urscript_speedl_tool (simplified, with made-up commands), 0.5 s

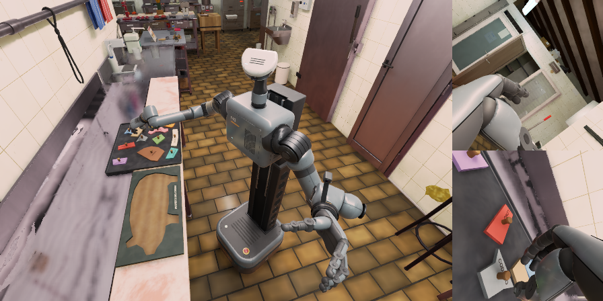R -569 802 1108, -15 88 46, -98 -6 -19, 28, tips 17 25 124, 26 69 125, 6 69 125, -13 40 66. L 160 438 189, -88 -17 -44, -46 12 88, 96, tips 17 13 122, 29 -106 123, 6 -107 125, -18 -107 121. Base. Camera 874, -1 66 75, 100 1 0

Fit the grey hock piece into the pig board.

right: speedl(in_tool([0.005, 0.000, 0.010, 0.00, 0.00, 0.00]), a=5)
right: rq_move(182)
right: set_thumb([0.000, 0.000, 0.000])
right: set_index([0.000, 0.000, 0.000])
right: set_middle([0.000, 0.000, 0.000])
right: set_ring([0.000, 0.000, 0.000])
left: speedl(in_tool([0.000, 0.000, 0.000, 0.00, 0.00, 0.00]), a=5)
left: rq_move(0)
left: set_thumb([0.000, 0.000, 0.000])
left: set_index([0.000, 0.000, 0.000])
left: set_middle([0.000, 0.000, 0.000])
left: set_ring([0.000, 0.000, 0.000])
set_base([0.000, 0.000, 0.000])
